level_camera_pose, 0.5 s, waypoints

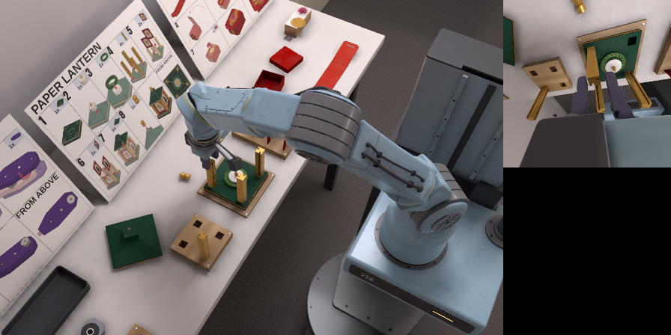R -99 1011 707, 0 100 0, 51 0 86, 25. Camera 1989, 0 82 57, 100 0 0
R475753427500600500551500586025

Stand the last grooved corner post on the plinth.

R474746408500600500594500534025
